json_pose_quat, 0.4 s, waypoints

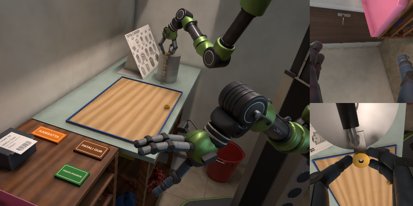R 267 -717 209, -1 0 -100, -81 58 1, 25, tips 0 -23 144, 12 18 146, -12 19 146. L 565 316 294, 92 18 -34, -33 -6 -94, 126, tips 0 75 145, 12 -74 147, -12 -74 147. Base. Camera 672 671 663, -22 -84 -49, -97 19 12
{"right": {"position": [0.267, -0.717, 0.209], "rotation": [0.005, 0.458, -0.889, -0.005], "gripper": 0.025, "thumb": [0.000, -0.023, 0.144], "index": [0.012, 0.018, 0.146], "middle": [-0.012, 0.019, 0.146]}, "left": {"position": [0.565, 0.316, 0.294], "rotation": [0.446, -0.631, 0.519, -0.364], "gripper": 0.126, "thumb": [0.000, 0.075, 0.145], "index": [0.012, -0.074, 0.147], "middle": [-0.012, -0.074, 0.147]}, "base": [0.000, 0.000, 0.000]}

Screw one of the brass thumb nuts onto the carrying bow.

{"right": {"position": [0.268, -0.717, 0.209], "rotation": [0.002, 0.734, -0.679, 0.000], "gripper": 0.024, "index": [0.012, 0.017, 0.146], "middle": [-0.012, 0.018, 0.146]}}
